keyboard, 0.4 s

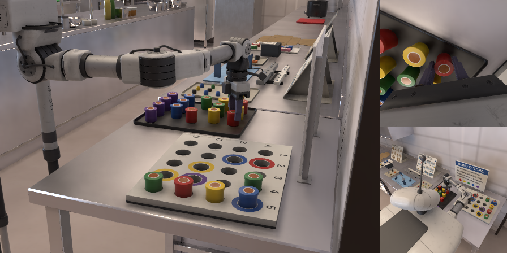R 156 447 1344, 0 100 0, 30 0 -95, 42. Base. Camera 487, 1 34 94, 100 -2 0

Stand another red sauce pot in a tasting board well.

> a1 r38 s3 e1 x10
